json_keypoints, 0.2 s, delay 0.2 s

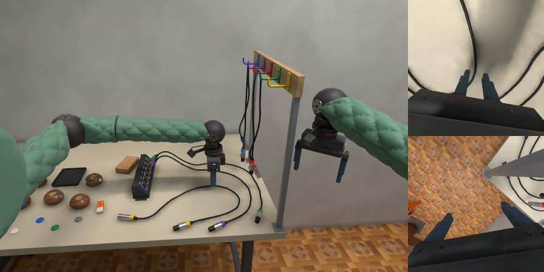R 850 -199 203, 0 0 -100, 0 100 0, 110. L 851 169 31, 0 0 -100, 82 58 0, 28. Camera 103 -313 644, 74 52 -43, 57 -82 -1
{"right": {"points": [850.1, -198.7, 322.9, 849.8, -263.8, 203.0, 849.9, -133.8, 202.8]}, "left": {"points": [851.4, 169.6, 151.2, 870.7, 183.4, 31.1, 831.2, 155.6, 31.3]}}

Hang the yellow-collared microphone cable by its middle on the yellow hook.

{"right": {"points": [849.8, -199.1, 322.3, 849.5, -264.2, 202.4, 849.6, -134.2, 202.2]}, "left": {"points": [851.2, 169.1, 132.5, 870.3, 183.1, 12.4, 831.0, 154.9, 12.6]}}
